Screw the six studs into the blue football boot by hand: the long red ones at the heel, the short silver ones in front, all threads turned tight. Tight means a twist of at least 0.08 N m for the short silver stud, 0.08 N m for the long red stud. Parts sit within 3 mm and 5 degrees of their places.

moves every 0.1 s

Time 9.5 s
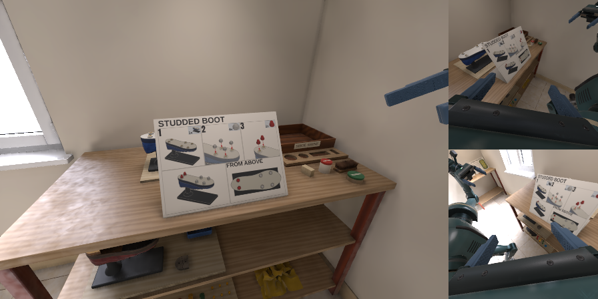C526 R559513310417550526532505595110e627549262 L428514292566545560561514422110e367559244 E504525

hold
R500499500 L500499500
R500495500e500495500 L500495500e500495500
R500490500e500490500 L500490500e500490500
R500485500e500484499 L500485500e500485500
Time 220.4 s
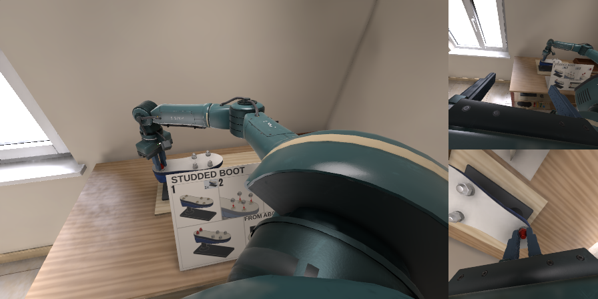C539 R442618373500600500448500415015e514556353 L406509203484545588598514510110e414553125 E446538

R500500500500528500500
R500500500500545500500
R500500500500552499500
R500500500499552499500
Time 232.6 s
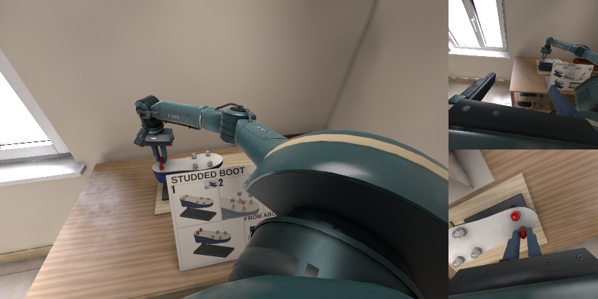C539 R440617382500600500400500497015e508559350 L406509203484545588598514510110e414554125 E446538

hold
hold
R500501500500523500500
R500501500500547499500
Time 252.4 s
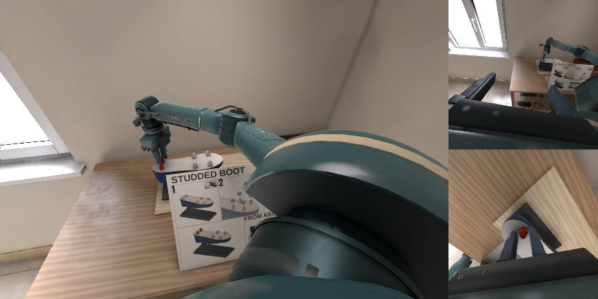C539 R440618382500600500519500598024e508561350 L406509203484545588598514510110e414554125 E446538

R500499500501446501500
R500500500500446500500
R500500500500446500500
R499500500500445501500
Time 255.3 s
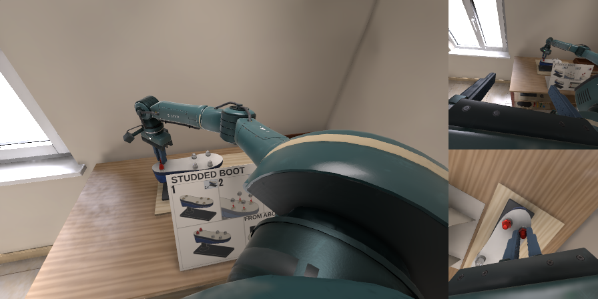C539 R440617382500600500424500564015e508559350 L406509203484545588598514510110e414554125 E446538

R500501500499556500500
R500501500499557500500
R500501500499556499500
R500501500499557499500
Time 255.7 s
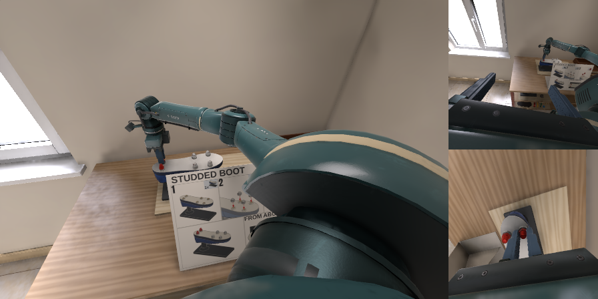C539 R440617382500600500497500600015e508561350 L406509203484545588598514510110e414554125 E446538

R501501500500557499500
R501501500500556499500
R501501499499556499500
R500501499499556499500
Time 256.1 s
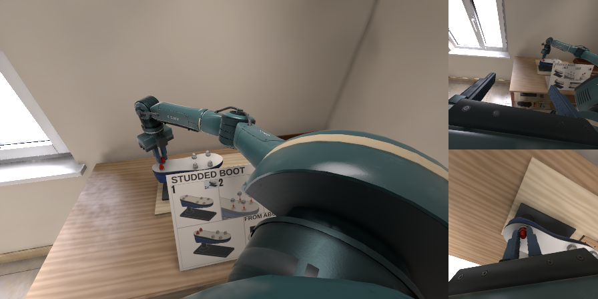C539 R440617382500600500572500570015e508562349 L406509203484545588598514510110e414554125 E446538

R500501499499557499500
R501501499499557499500
R501501499499557499500
R500501499499556499500
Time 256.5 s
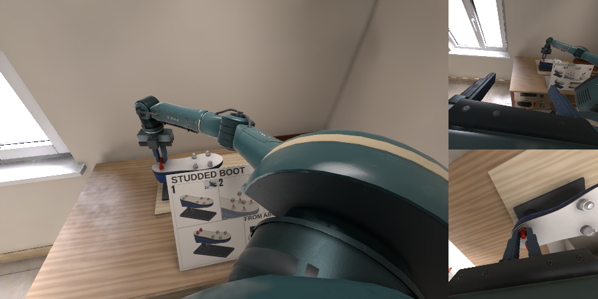C539 R440617382500600500600500493015e507563349 L406509203484545588598514510110e414554125 E446538

R500501499499556499500
R500501499499555499500e499508496
R500501499499556499500
R500501499499554499500
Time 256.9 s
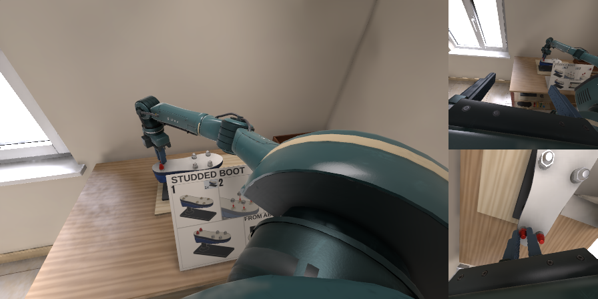C539 R440617382500600500562500421015e507566348 L406509203484545588598514510110e414554125 E446538

R500501499500536500500
R500501500500514500500
hold
hold
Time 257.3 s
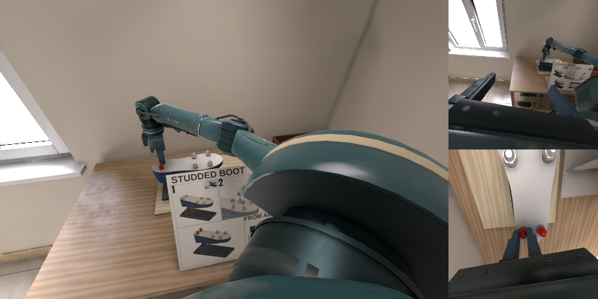C539 R440618382500600500533500406015e507566348 L406509203484545588598514510110e414554125 E446538

R500501500499500500510
R500501500499500500509
R500501500500499500500
hold
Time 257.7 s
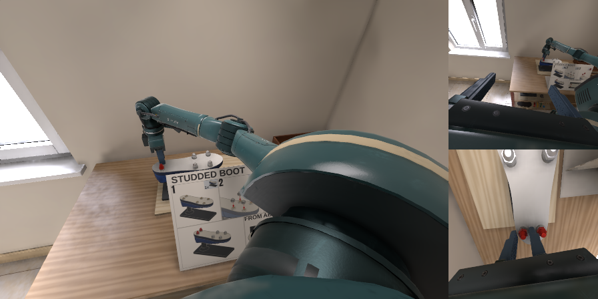C539 R440618382500600500534500406024e507567348 L406509203484545588598514510110e414554125 E446538

R500499500500490500500
R500499500500469500500
R500499500501453500500
R500500500501447501500
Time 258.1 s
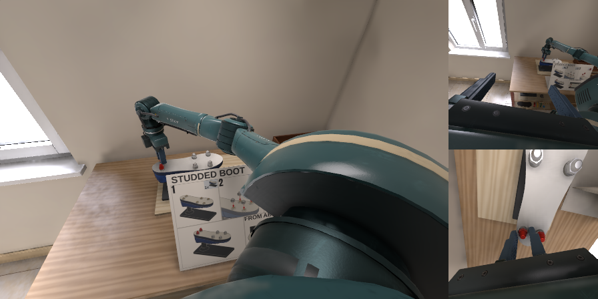C539 R440618382500600500568500426024e507565348 L406509203484545588598514510110e414554125 E446538

R500500500500445501500
R500500500500446501500
R500500501500447501500
R500500500501446500500
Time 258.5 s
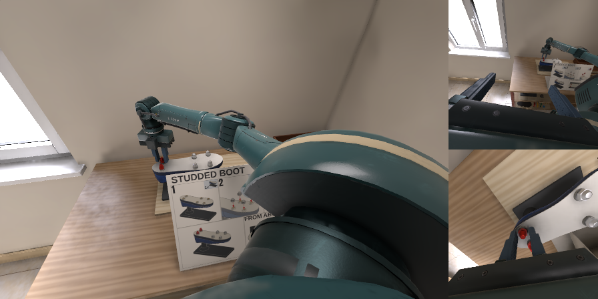C539 R440618382500600500599500488024e507564349 L406509203484545588598514510110e414554125 E446538

R500500500501446500500
R499500500500445501500
R500500501500445501500
R500500500501446501500
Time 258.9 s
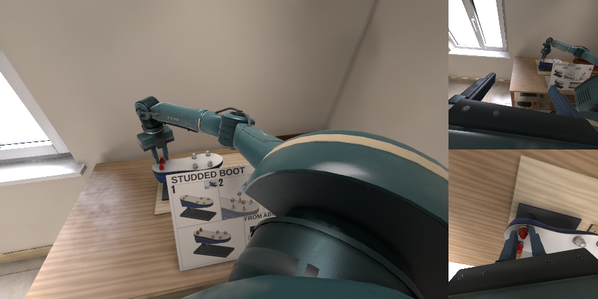C539 R440618382500600500571500571024e507562349 L406509203484545588598514510110e414554125 E446538

R500500500501446500500
R500499500500446500500
R500499500500445501500
R500500500500446501500
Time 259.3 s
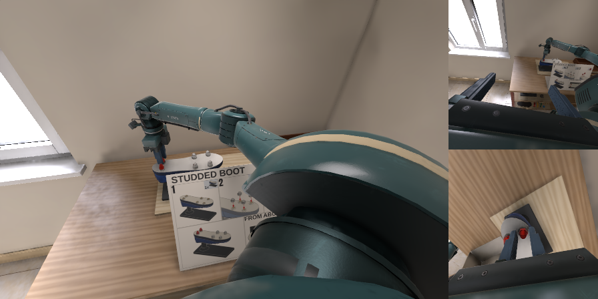C539 R440618382500600500497500600024e508560350 L406509203484545588598514510110e414554125 E446538

R500501500501447500500
R499500500501446500500
R499500500500446501500
R500500500500446501500
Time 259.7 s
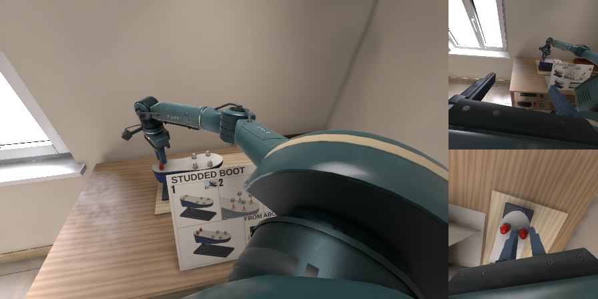C539 R440618382500600500426500568024e508559350 L406509203484545588598514510110e414554125 E446538

R501500500500446500500
R500500500500445500500
R500500500500446500500
R500500500501446501500
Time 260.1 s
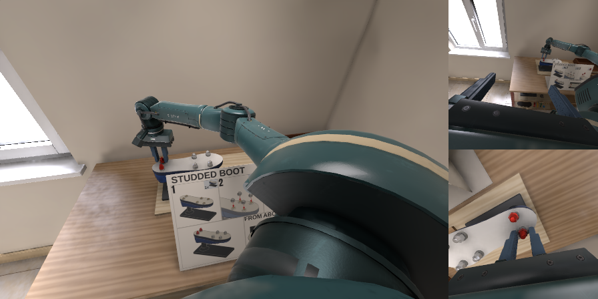C539 R440618382500600500400500494024e508558350 L406509203484545588598514510110e414554125 E446538

R500499500501446501500
R500499500500446500500
R500500500500456500500
R500501500500477500500
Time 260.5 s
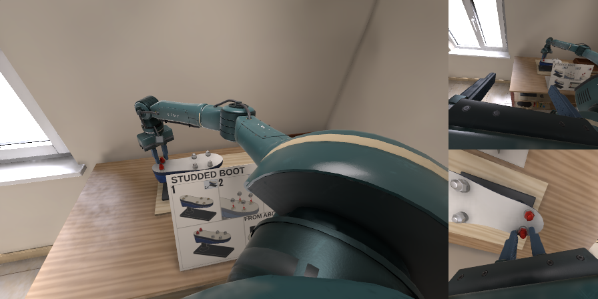C539 R440618382500600500431500428024e508557351 L406509203484545588598514510110e414554125 E446538

hold
hold
hold
R500500500500500500484
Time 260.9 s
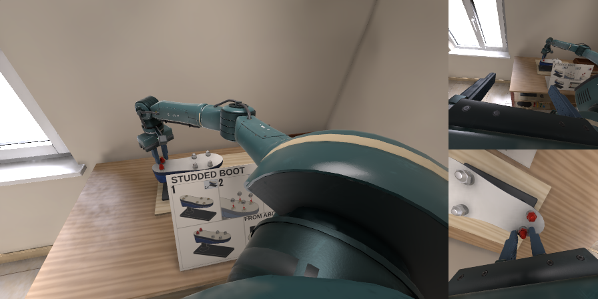C539 R440618382500600500435500424024e508557351 L406509203484545588598514510110e414554125 E446538

hold
hold
hold
R500500500500510500500
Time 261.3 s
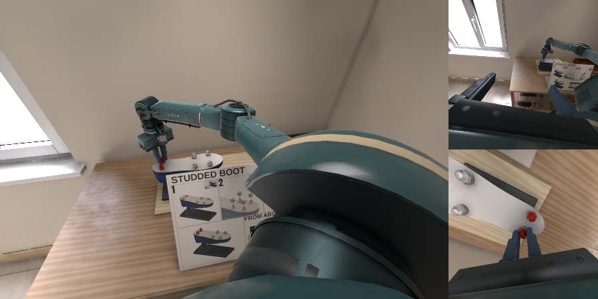C539 R440618382500600500434500425015e508557351 L406509203484545588598514510110e414554125 E446538

R500500500500531500500
R500500500500546500500
R500500500500551500500
R500500500499552500500
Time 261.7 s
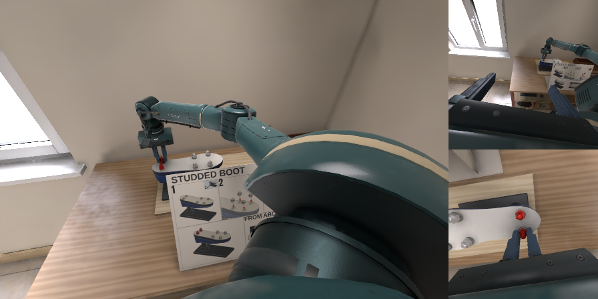C539 R440618382500600500402500481015e508558351 L406509203484545588598514510110e414554125 E446538

R500500500499553499500
R500500500499553499500
R500500500500553500500
R500500500500552500500
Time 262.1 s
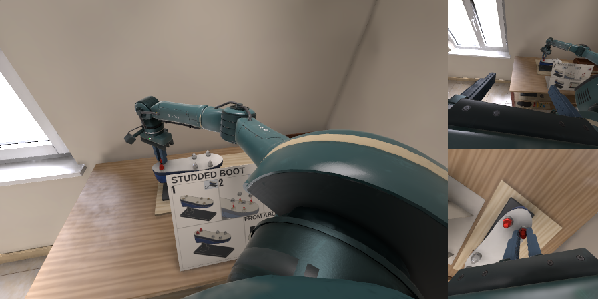C539 R440618382500600501417499556015e508558350 L406509203484545588598514510110e414554125 E446538

R500500500499552500500
R500500500499552499500e497505498
R500500500499552499500
R500500500500552499500
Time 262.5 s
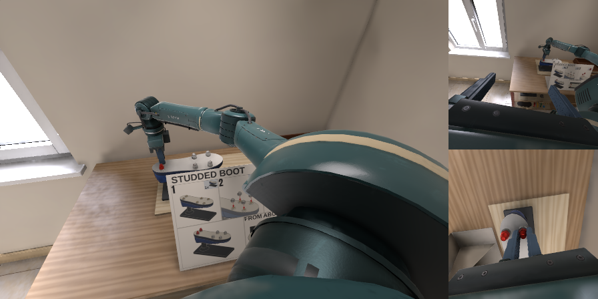C539 R440618382500600500471500596015e508560350 L406509203484545588598514510110e414554125 E446538

R500500500500552500500
R500500500499552500500
R500500500499553499500
R500500500499553499500
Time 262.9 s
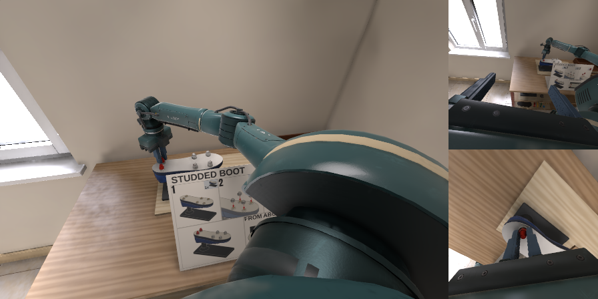C539 R440618382500600500555500583015e508561350 L406509203484545588598514510110e414554125 E446538

R500500500500552499500
R500500500500552499500
R500500500500552500500
R500500500500552500500
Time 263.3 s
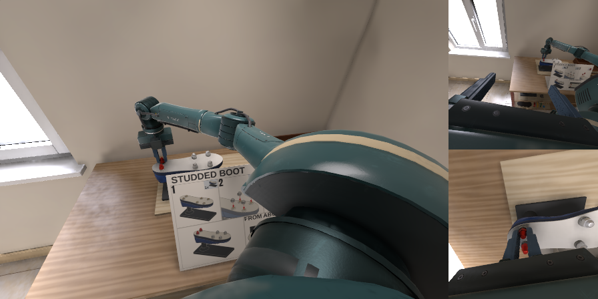C539 R440618382500600500598500521015e507563349 L406509203484545588598514510110e414554125 E446538

R500500500499553499500
R500500500499552499500
R500500500499552499500e498506497
R500500500500548499500
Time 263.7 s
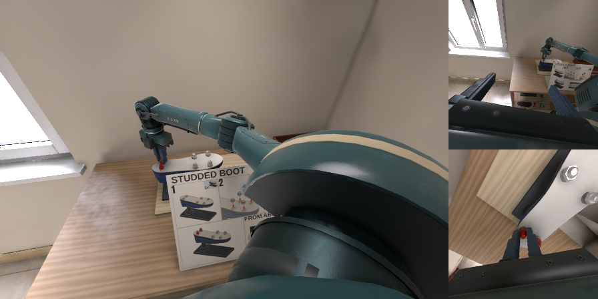C539 R440618382500600500585500447015e507564348 L406509203484545588598514510110e414554125 E446538

R500500500500538499500
R500500500500528500500
R500500500500521500500
R500500500499516500500
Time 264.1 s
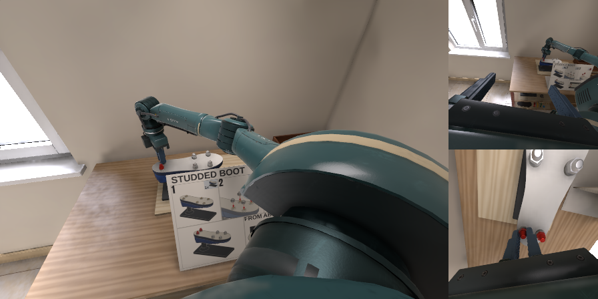C539 R440618382500600500558500418015e507565348 L406509203484545588598514510110e414554125 E446538

R500500500500511500500
R500500500500507500500
hold
hold
R500500500500501500513
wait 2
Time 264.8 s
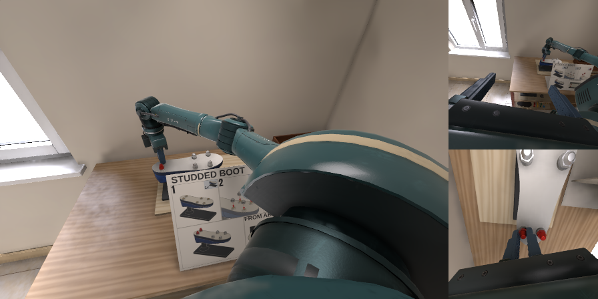C539 R440618382500600500551500414015e507566348 L406509203484545588598514510110e414554125 E446538

hold
hold
hold
hold
hold
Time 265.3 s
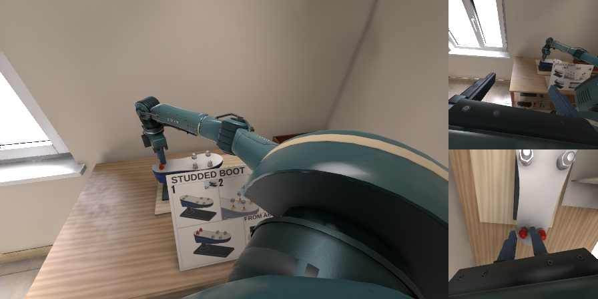C539 R440618382500600500550500414028e507566348 L406509203484545588598514510110e414554125 E446538

R500499500
R501488500
R501474500501499501500
R501467500505495504500
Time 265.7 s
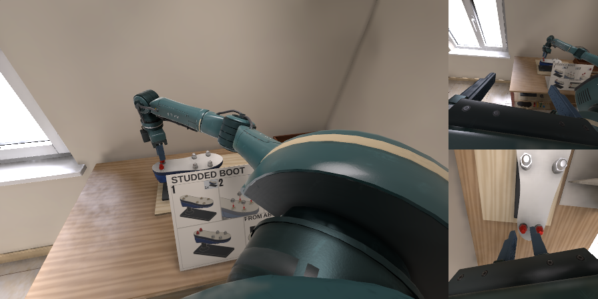C539 R440611382498600501552502414028e508564349 L406509203484545588598514510110e414554125 E446538

R500468499509491507500
R503471497511488508500
R505472495512488508500
R508474492513488507500
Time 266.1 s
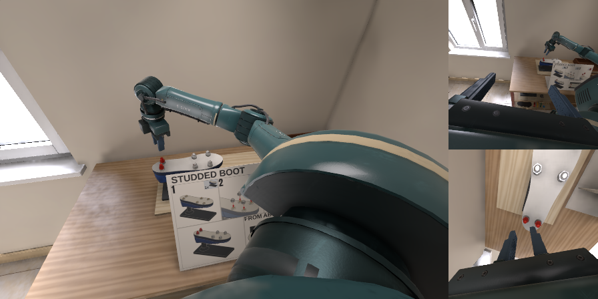C539 R441598380485597517564523426028e519562352 L406509203484545588598514510110e414554125 E446538

R510476489513489507500
R512478486513489506500
R513480485514489506500
R512483486513490505500
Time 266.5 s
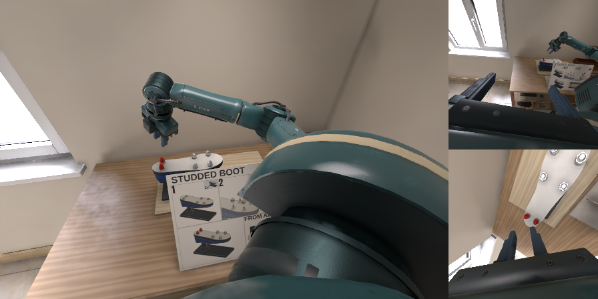C539 R446589374472590533572542445028e532560353 L406509203484545588598514510110e414554125 E446538

R511485488511491504500
R506491492506495502500
R502497497502498501500
hold
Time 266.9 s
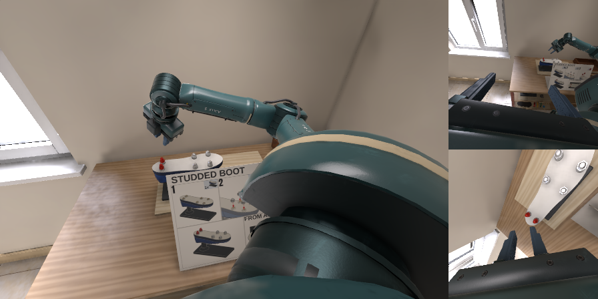C539 R449586371467586538574549453028e539558353 L406509203484545588598514510110e414554125 E446538

hold
hold
hold
hold
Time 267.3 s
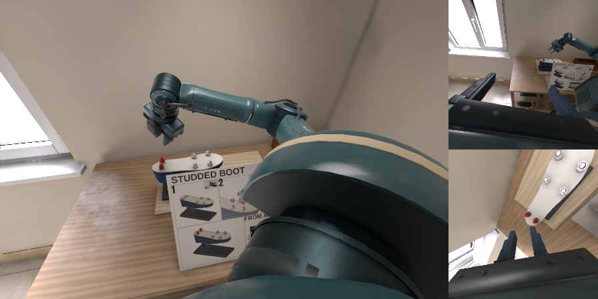C539 R449586371467587538574549453028e539558353 L406509203484545588598514510110e414554125 E446538

hold
hold
hold
hold
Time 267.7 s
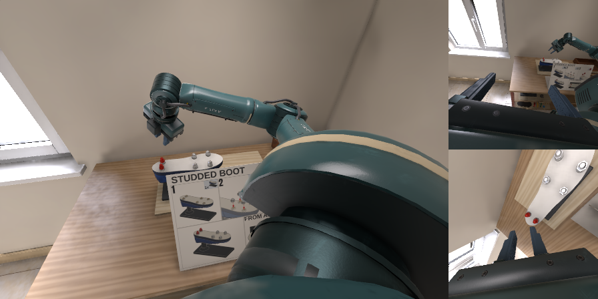C539 R449586371467587538574549453028e539558353 L406509203484545588598514510110e414554125 E446538

done
